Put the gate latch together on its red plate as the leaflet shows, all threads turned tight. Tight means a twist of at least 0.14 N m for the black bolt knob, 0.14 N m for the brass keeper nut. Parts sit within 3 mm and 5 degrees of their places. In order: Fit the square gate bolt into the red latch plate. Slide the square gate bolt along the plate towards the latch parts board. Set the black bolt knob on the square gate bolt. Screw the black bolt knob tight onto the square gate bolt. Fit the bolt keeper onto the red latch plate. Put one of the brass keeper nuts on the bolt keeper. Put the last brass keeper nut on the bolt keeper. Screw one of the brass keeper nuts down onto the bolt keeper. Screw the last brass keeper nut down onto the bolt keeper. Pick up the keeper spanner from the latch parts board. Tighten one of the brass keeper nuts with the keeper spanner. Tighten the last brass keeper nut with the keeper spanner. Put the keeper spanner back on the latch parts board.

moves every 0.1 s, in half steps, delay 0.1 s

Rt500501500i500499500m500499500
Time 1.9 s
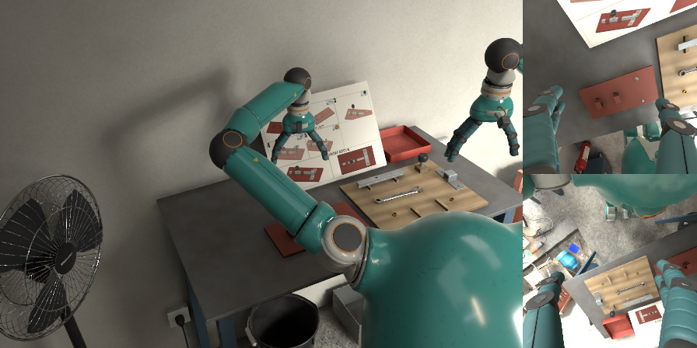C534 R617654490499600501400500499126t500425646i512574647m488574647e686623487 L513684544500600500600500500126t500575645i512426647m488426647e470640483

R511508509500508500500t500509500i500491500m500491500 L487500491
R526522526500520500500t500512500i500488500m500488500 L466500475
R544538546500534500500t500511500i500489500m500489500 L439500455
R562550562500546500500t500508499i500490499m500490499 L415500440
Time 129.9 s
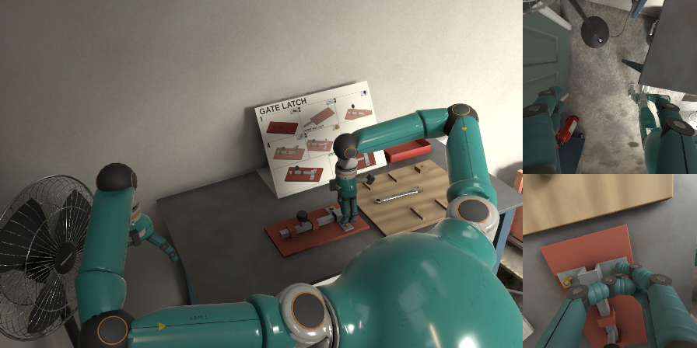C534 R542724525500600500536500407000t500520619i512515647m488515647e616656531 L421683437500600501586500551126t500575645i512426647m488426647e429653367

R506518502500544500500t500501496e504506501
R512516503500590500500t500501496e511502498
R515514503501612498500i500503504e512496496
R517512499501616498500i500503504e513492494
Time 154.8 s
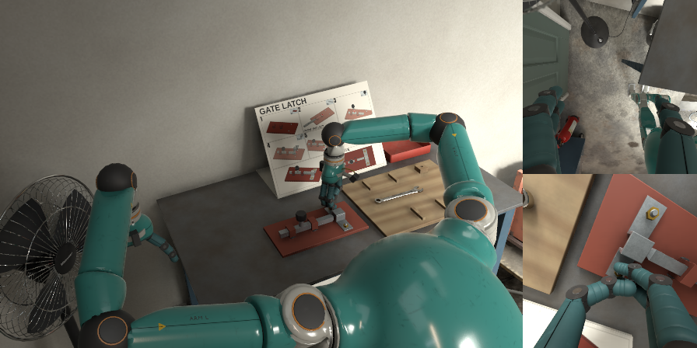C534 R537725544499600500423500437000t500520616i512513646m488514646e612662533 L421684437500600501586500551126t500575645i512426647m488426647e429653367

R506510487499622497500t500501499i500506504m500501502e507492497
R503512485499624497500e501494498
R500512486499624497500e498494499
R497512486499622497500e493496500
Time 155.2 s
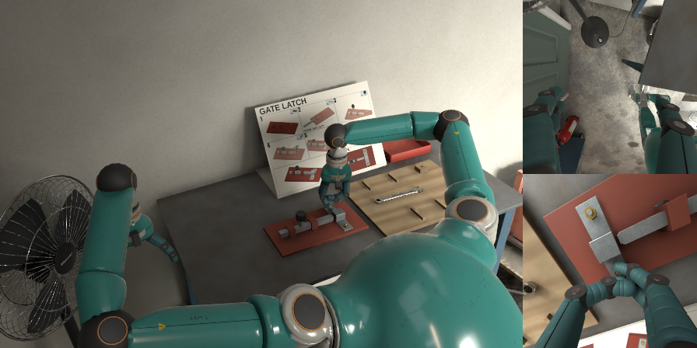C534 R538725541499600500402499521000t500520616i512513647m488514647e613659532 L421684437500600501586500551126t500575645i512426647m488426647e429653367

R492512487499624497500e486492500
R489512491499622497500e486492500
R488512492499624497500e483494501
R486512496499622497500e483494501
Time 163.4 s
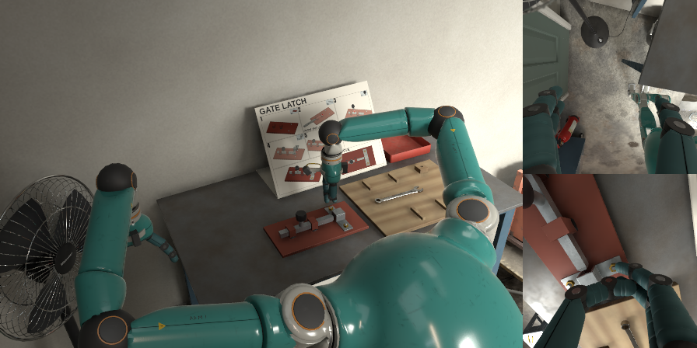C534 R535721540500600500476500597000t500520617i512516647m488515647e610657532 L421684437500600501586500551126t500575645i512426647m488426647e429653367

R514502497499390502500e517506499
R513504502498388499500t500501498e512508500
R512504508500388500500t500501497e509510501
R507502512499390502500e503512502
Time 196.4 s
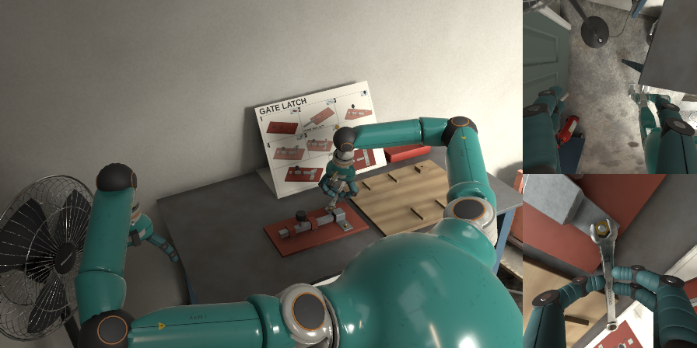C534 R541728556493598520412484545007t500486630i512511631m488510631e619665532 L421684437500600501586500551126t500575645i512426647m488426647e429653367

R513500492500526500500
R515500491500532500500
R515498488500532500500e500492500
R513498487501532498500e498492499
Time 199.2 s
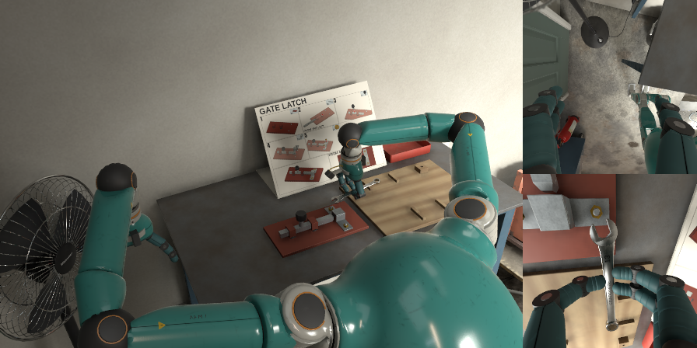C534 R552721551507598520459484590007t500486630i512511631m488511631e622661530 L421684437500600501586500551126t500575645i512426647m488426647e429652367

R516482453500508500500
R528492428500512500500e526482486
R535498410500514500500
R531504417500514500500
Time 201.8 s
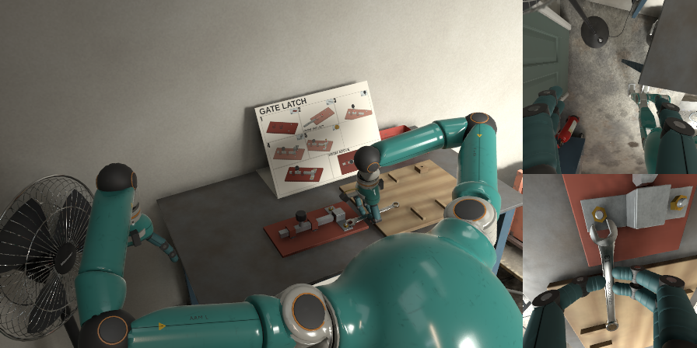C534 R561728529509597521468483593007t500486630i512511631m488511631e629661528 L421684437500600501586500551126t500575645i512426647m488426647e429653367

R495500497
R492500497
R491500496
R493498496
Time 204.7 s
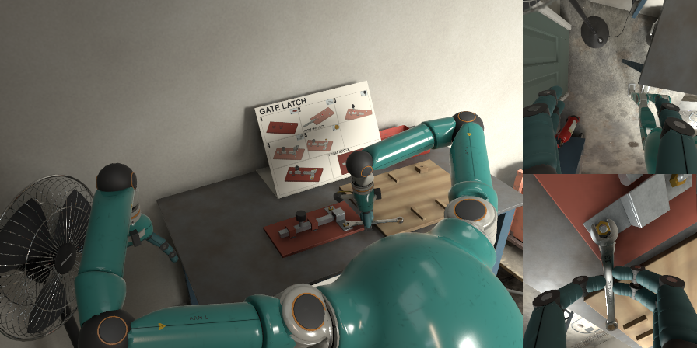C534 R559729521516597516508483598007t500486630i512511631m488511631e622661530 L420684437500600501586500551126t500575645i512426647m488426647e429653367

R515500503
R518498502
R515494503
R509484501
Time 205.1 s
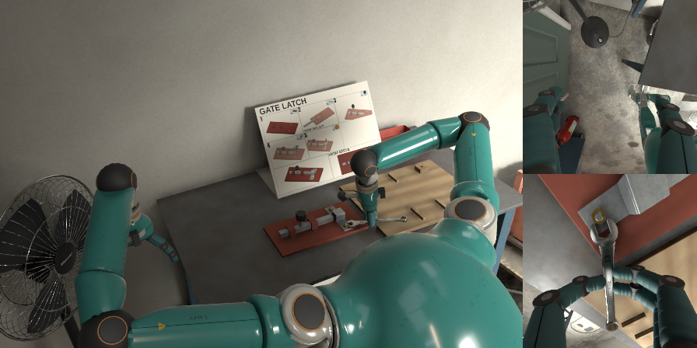C534 R563728522516597516508483598007t500486630i512511631m488511631e626661529 L421684437500600501586500551126t500575645i512426647m488426647e429653367

R503472502
R500464500
R501462503500496500500
R510474518500482500500
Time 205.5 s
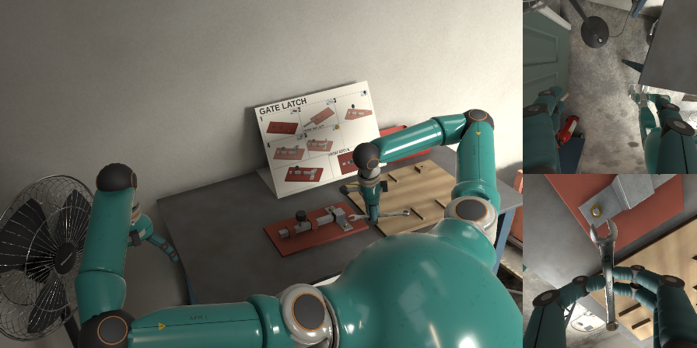C534 R563721522515598516506483598007t500486630i512511631m488511631e627658528 L420684437500600501586500551126t500575645i512426647m488426647e429653367

R520490535500464500500
R531498551497442501500
R537498567496424502500
R534498572498416503500e568494459
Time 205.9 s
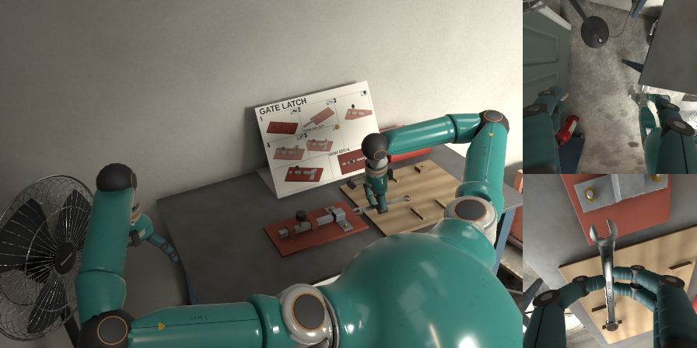C534 R569720533507598519468484593007t500486630i512511631m488511631e639659523 L421684437500600501586500551126t500575645i512426647m488426647e429653367

R529496572498412503500
R523496568497412501500
R518498564497410501500
R510498557497410501500
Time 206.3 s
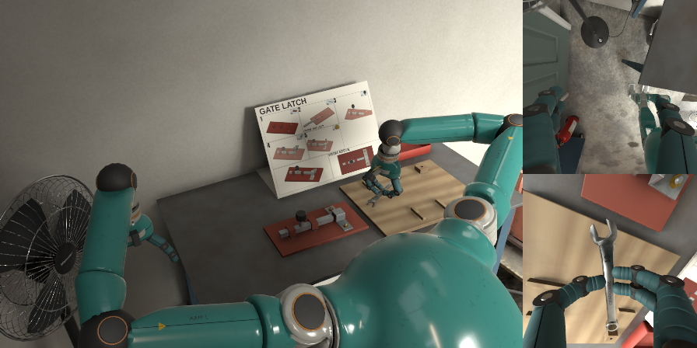C534 R573719548494598518418485555007t500486630i512511631m488511631e649658517 L421684437500600501586500551126t500575645i512426647m488426647e429653367

R510498550497410501500
R507500540496412499500
R506500535496412499500
R506502528498410499500
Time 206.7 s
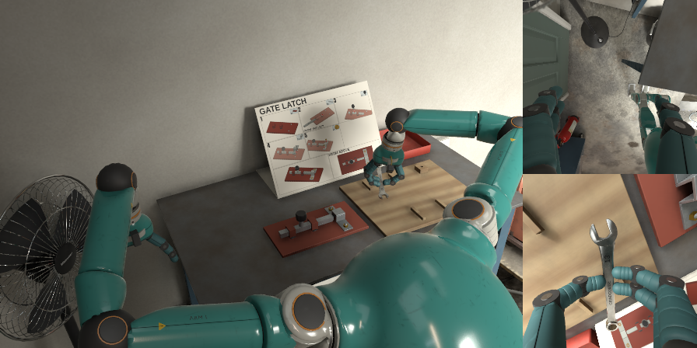C534 R575719557485599507401486493007t500486630i512511631m488511631e649660517 L421684437500600501586500551126t500575645i512426647m488426647e429653367

R506502520498410499500
R508502513497412498500e485502512
R512502508497412498500e486500510
R519504500499410497500e490502508
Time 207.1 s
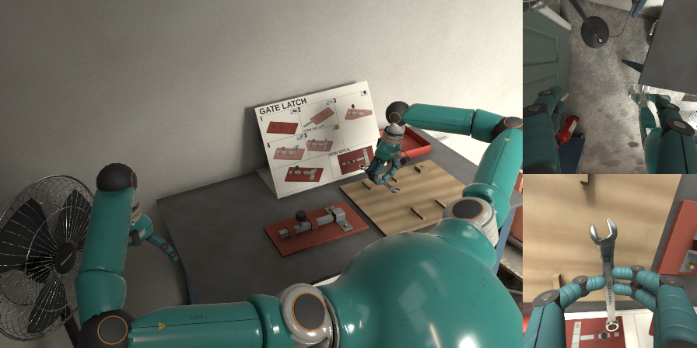C534 R576719560485599497421486441007t500486630i512511631m488511631e647661519 L421683437500600501586500551126t500575645i512426647m488426647e429653367

R525506495499410497500e495502504
R532506492499412497500
R537506491499412497500
R545506489499412497500
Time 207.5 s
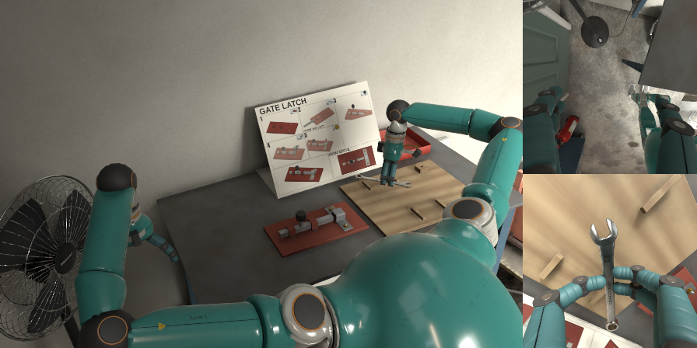C534 R583721559493599488482487402007t500486630i512511631m488511631e646661519 L421684437500600501586500551126t500575645i512426647m488426647e429653367

R548506489499418497500
R543504490501432498500
R533504493501450498500
R519508496501474498500
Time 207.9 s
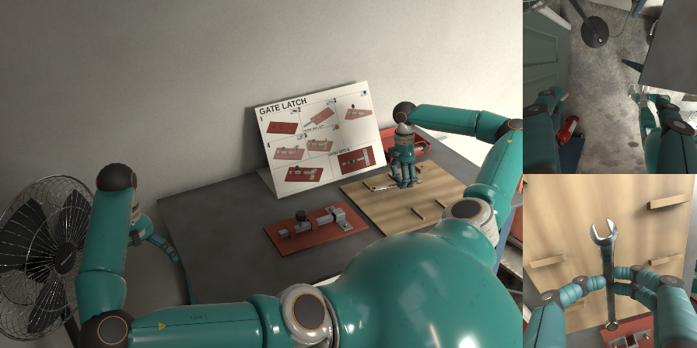C534 R593722557501599488531488406007t500486630i512511631m488511631e650661517 L421683437500600501586500551126t500575645i512426647m488426647e429653367

R506512499500492500500
R500510500
hold
R498500499500500500500
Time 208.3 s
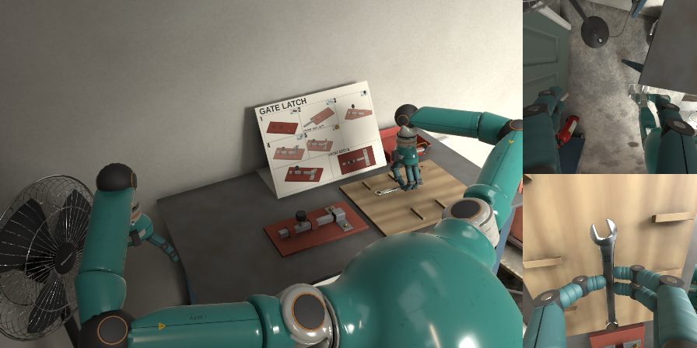C534 R593724557502599488535488407007t500486630i512511631m488511631e650662516 L421684437500600501586500551126t500575645i512426647m488426647e429653367

hold
hold
hold
R500518500
R501534498
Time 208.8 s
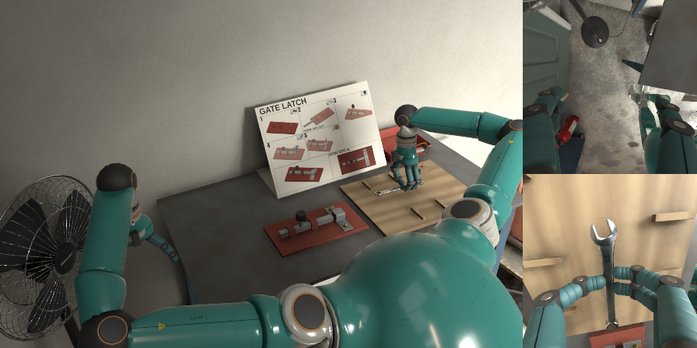C534 R593724557502599488535488407007t500486630i512511631m488511631e650662517 L421684437500600501586500551126t500575645i512426647m488426647e429653367

R501536498498498499500
R500526500
hold
hold
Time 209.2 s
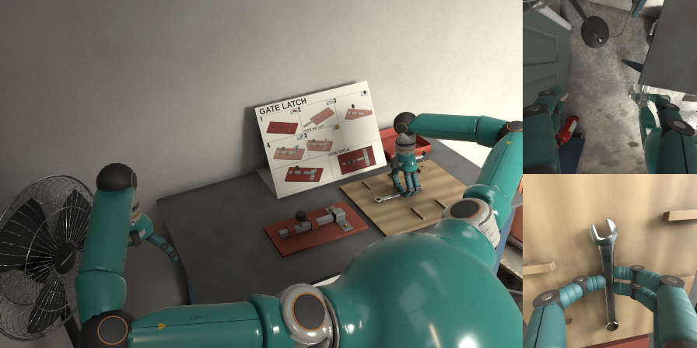C534 R593731557502599487536487407007t500486630i512511631m488511631e650663517 L421684437500600501586500551126t500575645i512426647m488426647e429653367

R500500500
hold
Rt500507496i500493496m500492495
Rt500503499i500498499m500497499
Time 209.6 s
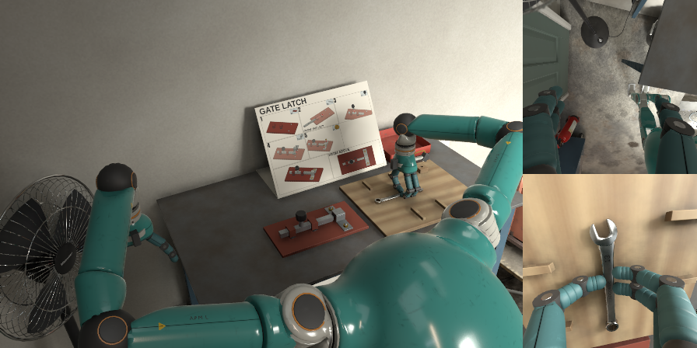C534 R593731557502599487536488407007t500486630i512511631m488511631e650663517 L421684437500600501586500551126t500575645i512426647m488426647e429653367

Rt500499500i500501500m500501500
Rt500497500i500502500m500502500
Rt500496500i500504500m500504500
Rt500495500i500505500m500505500
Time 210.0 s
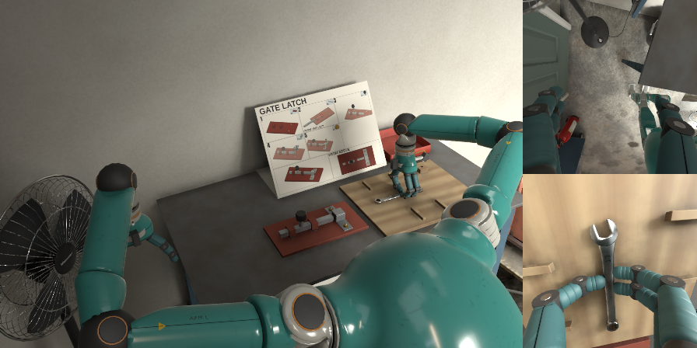C534 R593731557502599487536488407011t500484630i512512631m488512631e650663517 L421684437500600501586500551126t500575645i512426647m488426647e429653367

Rt500493500i500509500m500509500
Ri500507499
hold
Rm500502499
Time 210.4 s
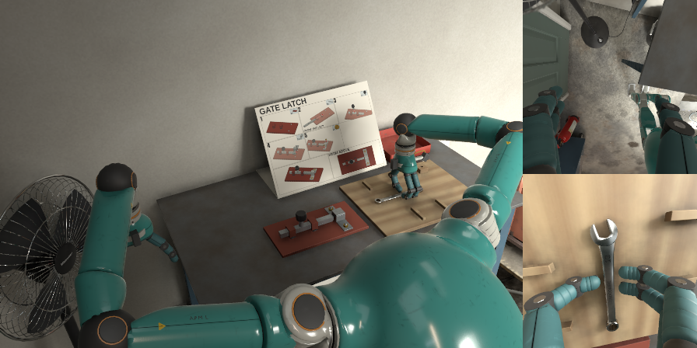C534 R593731557502599487536488407024t500478630i512520631m488520631e650663517 L421684437500600501586500551126t500575645i512426647m488426647e429653367

Rt500499500
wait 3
R500498500t500501500
R500488500
R500476500
R501462498
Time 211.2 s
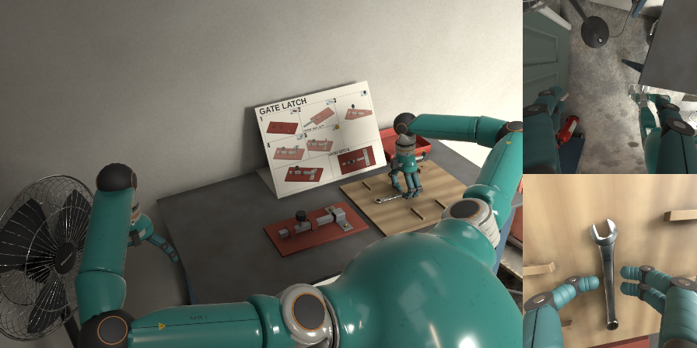C534 R593729557502599487536488407026t500478630i512521631m488521630e650663517 L421684437500600501586500551126t500575645i512426647m488426647e429653367

R502450497
R508438488
R514428476
R520428465
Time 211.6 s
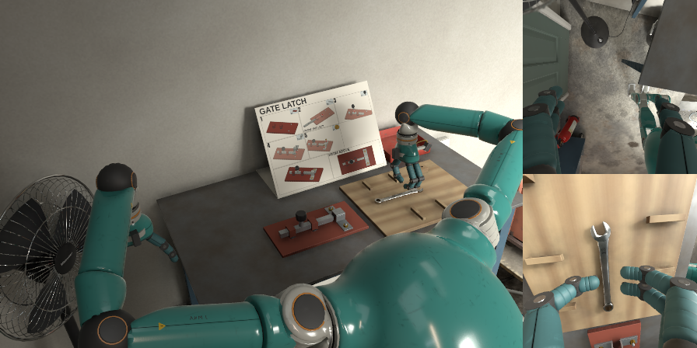C534 R594720555502599488536488407026t500478629i512521631m488521630e651661515 L420684437500600501586500551126t500575645i512426647m488426647e429653367

R524436460
R521450464
R515464474
R509482487
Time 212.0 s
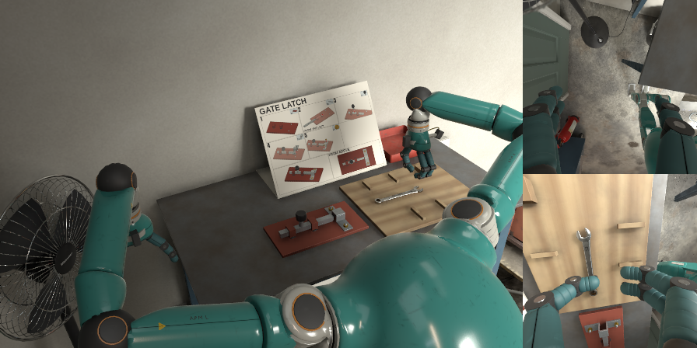C534 R599706547502599488536488407026t500478629i512521631m488521630e657657509 L421684437500600501586500551126t500575645i512426647m488426647e429653367

R502494497500500500500
hold
hold
R476502493t500496500i500504500m500505500
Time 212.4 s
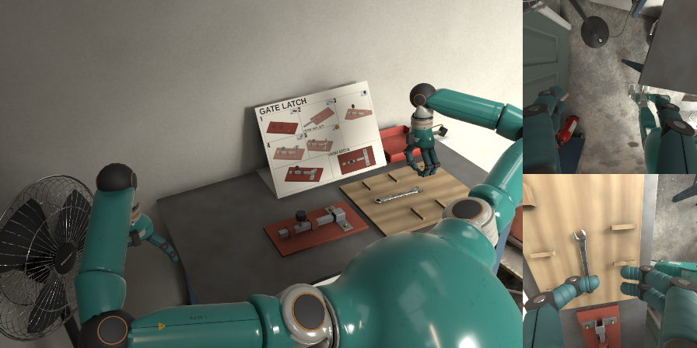C534 R600704546502599488536488407026t500478629i512521631m488521630e658657508 L421684437500600501586500551126t500575645i512426647m488426647e429653367

R448502485503500499500t500493500i500507500m500507500
R421500479e462498535
R404500475504498501500m500504500
R394500471
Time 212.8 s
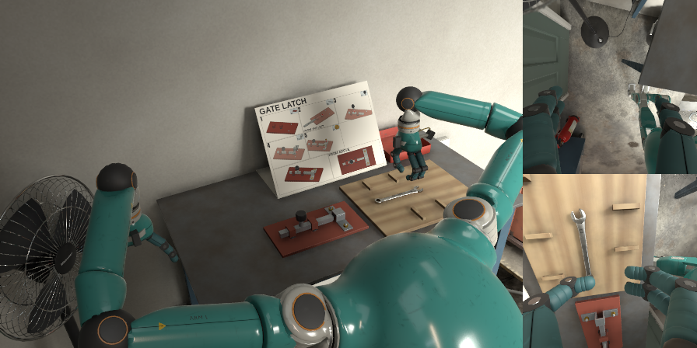C534 R584704541502599490536490407038t500472629i512527631m488527630e650657515 L421684437500600501586500551126t500575645i512426647m488426647e429653367

R393502470503498502500
R394500471503498502500
R394500471503498502500e419498543
R393500473503498502500e413494538
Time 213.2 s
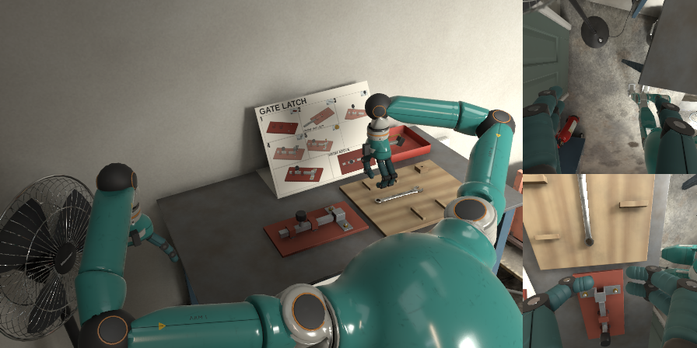C534 R561704535502600493538492408040t500471629i512528631m488528630e633657525 L421684437500600501586500551126t500575645i512426647m488426647e429653367

R393500473506498502500
R394500471
R393502470503498502500
R393500473505498503500e401492512
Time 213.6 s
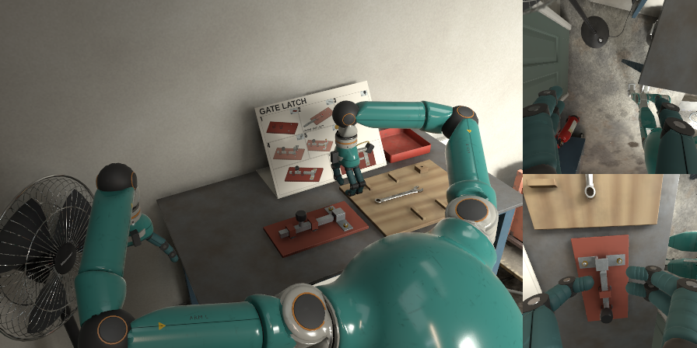C534 R538704528502600496539496408040t500471629i512528631m488528630e611657532 L421684437500600501586500551126t500575645i512426647m488426647e429652367

R394500471
R397500471503500502500
R401504473504498501500
R427518480503498502500
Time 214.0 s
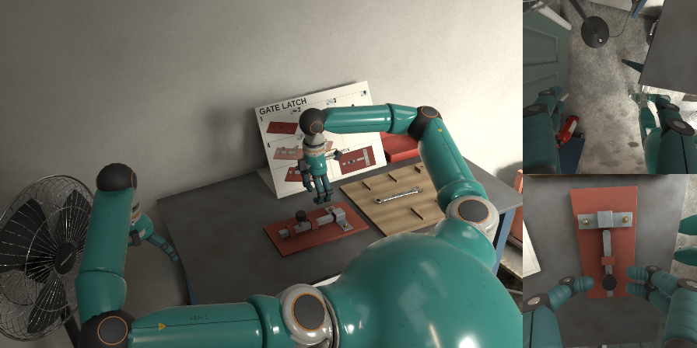C534 R516704522501600499540499408040t500471629i512528631m488528630e589656531 L421683437500600501586500551126t500575645i512426647m488426647e429653367

R458532487
R484524495
R497510501502500501500
hold
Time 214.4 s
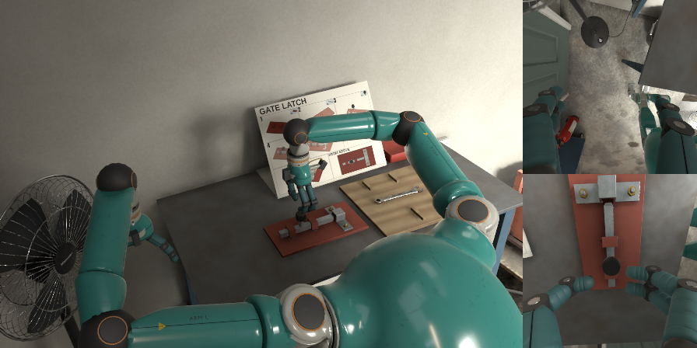C534 R510708520500600500540500408040t500471629i512528631m488528630e584659531 L421683437500600501586500551126t500575645i512426647m488426647e429653367

R500500500
R500502500
R501520498e502504501
R504540498e505510503
R503546499
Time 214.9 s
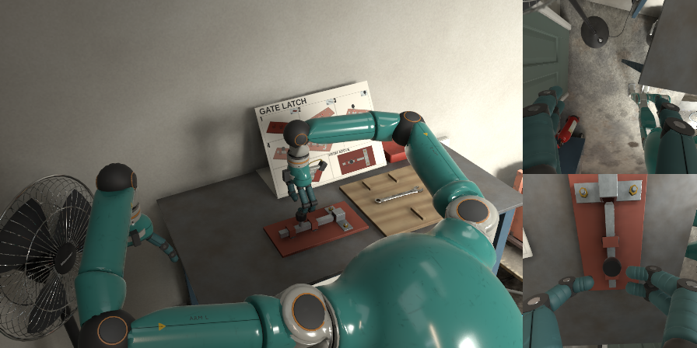C534 R510711520500600500540500408040t500471629i512528631m488528630e584660531 L421683437500600501586500551126t500575645i512426647m488426647e429653367

R500542500
R500526500
hold
hold
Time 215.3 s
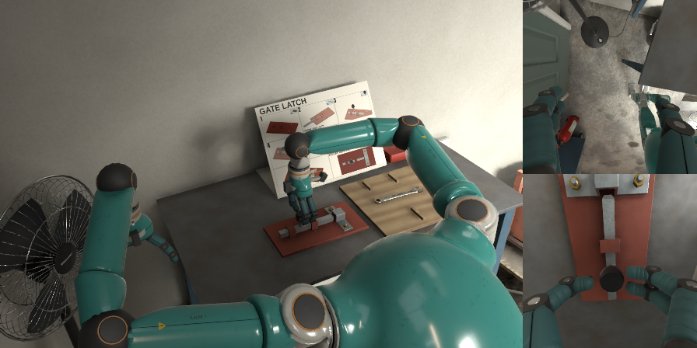C534 R510718520500600500540500408040t500471629i512528631m488528630e585662532 L421684437500600501586500551126t500575645i512426647m488426647e429653367

hold
Rt500510500i500492500m500492500
Rt500502500i500499500m500499500
Rt500504499i500498499m500498499
Rt500502500i500495500m500495500
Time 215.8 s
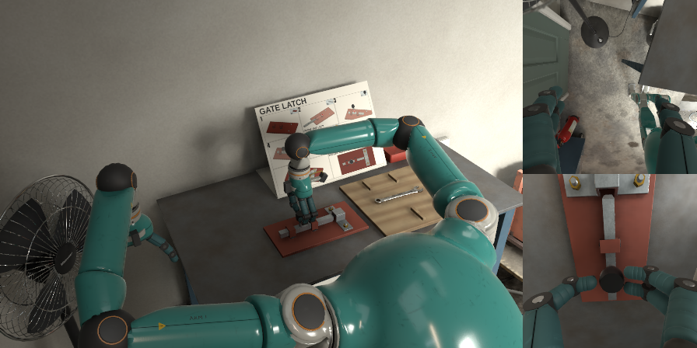C534 R511718520500600500540500408031t500476630i512524631m488524630e585663532 L421684437500600501586500551126t500575645i512426647m488426647e429653367

Rt500508500i500495500m500495500
Rt500502500
Rt500502500i500495500m500501500
Rt500498499i500498499m500498499
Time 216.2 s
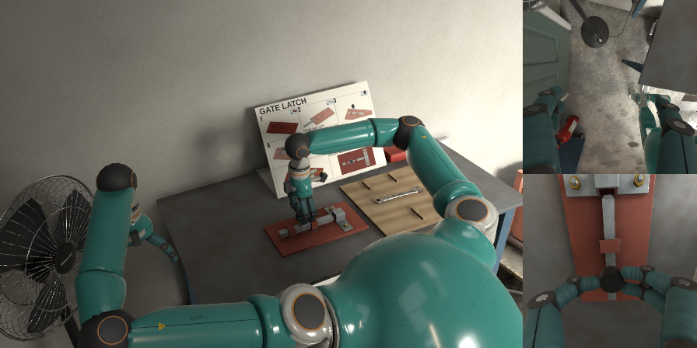C534 R511718520500600500540500408025t500480630i512521631m488521631e585662532 L421684437500600501586500551126t500575645i512426647m488426647e429653367

Rt500502498i500497498m500496498
hold
Rm500497499
Rt500504499i500497499m500497500
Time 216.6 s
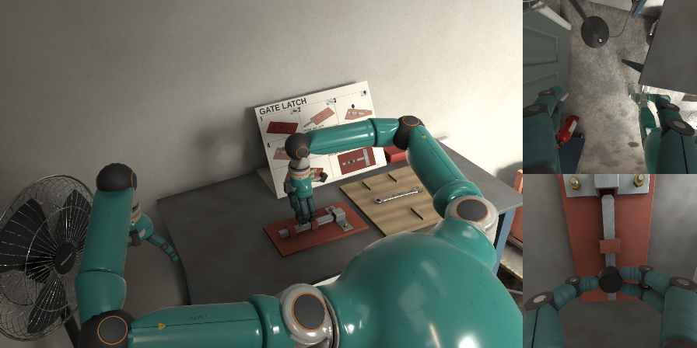C534 R511718520500600500540500408024t500478629i512520630m488520630e585663532 L421684437500600501586500551126t500575645i512426647m488426647e429653367

Ri500496499
hold
Rt500504498i500495499m500496499
hold
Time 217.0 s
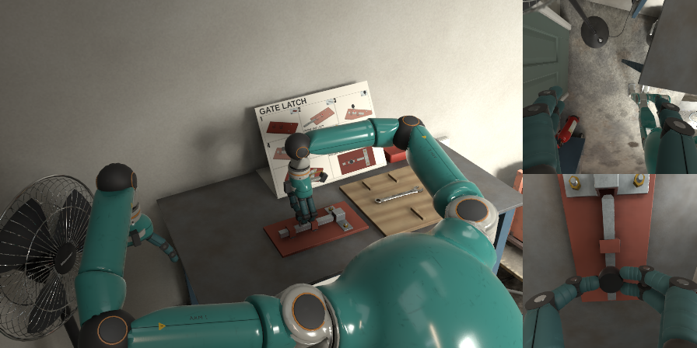C534 R511718520500600500540500408024t500479629i512520631m488520630e585662532 L421684437500600501586500551126t500575645i512426647m488426647e429653367

Ri500495498
R502500501t500505498
hold
R502500501
Rm500495498
hold
Ri500494498
R502500501
R503500502
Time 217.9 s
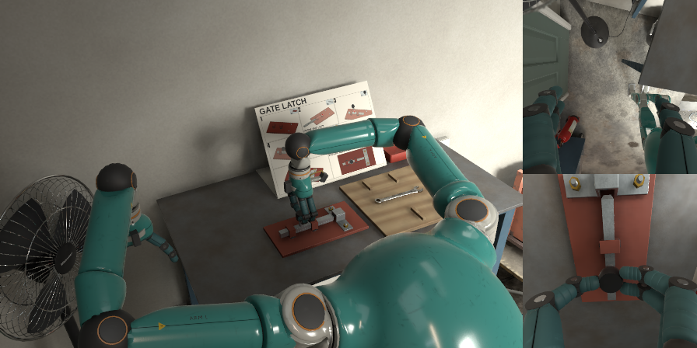C534 R511718520500600500540500408024t500479629i512520631m488520631e585662532 L420684437500600501586500551126t500575645i512426647m488426647e429653367

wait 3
Rt500503499i500497499m500497499
Rt500499500i500499500m500499500
Rt500498500i500502500m500502500
Rt500497500i500503500m500503500
Rt500496500i500505500m500504500
Rt500494500i500507500m500507500
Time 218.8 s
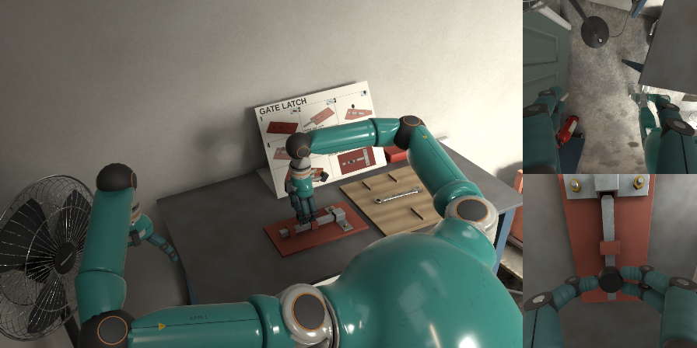C534 R511718520500600500540500408028t500477629i512522631m488522631e585662532 L421684437500600501586500551126t500575645i512426647m488426647e429653367

Rm500507500
Rm500504500
hold
hold
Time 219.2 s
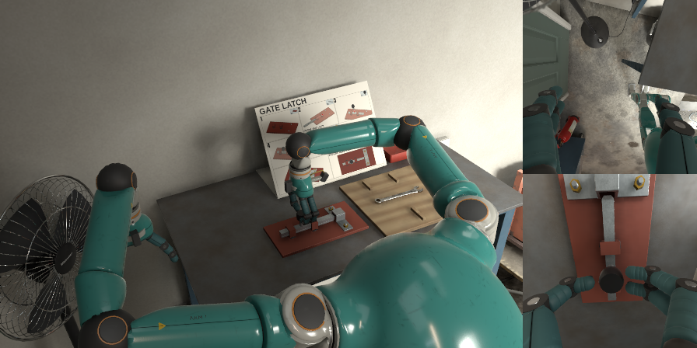C534 R511718520500600500540500408039t500472629i512528631m488528631e585662532 L421684437500600501586500551126t500575645i512426647m488426647e429653367

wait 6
R500492500
R500478500
R500464500
R500458500
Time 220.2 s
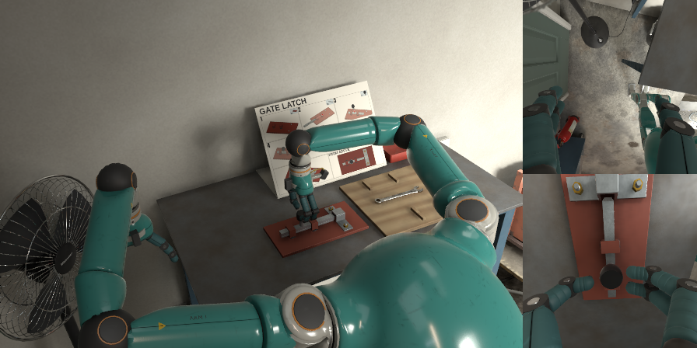C534 R511715520500600500540500408040t500471629i512528631m488528631e585662532 L421684437500600501586500551126t500575645i512426647m488426647e429653367

R500452500
R502444501
R500444500
R500452500e497470491
